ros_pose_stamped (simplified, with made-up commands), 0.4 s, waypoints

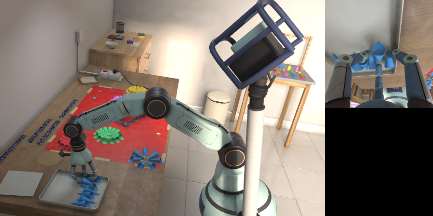R 558 73 784, -20 3 -98, -61 -79 10, 38, tips 0 -27 146, 23 14 147, -23 13 147. Base. Camera 218 1137 1722, 4 -89 -45, -99 -11 13
pose: {position: {x: 0.5580, y: 0.0732, z: 0.7841}, orientation: {x: 0.940, y: -0.326, z: -0.098, w: 0.018}}
gripper: {position: 0.0377}
thumb: {thumb_x: 0.0000, thumb_y: -0.0272, thumb_z: 0.1463}
index: {index_x: 0.0233, index_y: 0.0136, index_z: 0.1466}
middle: {middle_x: -0.0228, middle_y: 0.0131, middle_z: 0.1467}
base: {forward: 0.0000, left: 0.0000, turn_left: 0.000}

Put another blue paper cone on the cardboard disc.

pose: {position: {x: 0.5576, y: 0.0733, z: 0.7749}, orientation: {x: 0.940, y: -0.326, z: -0.098, w: 0.018}}
gripper: {position: 0.0376}
thumb: {thumb_x: 0.0000, thumb_y: -0.0265, thumb_z: 0.1462}
index: {index_x: 0.0233, index_y: 0.0139, index_z: 0.1465}
middle: {middle_x: -0.0230, middle_y: 0.0131, middle_z: 0.1467}
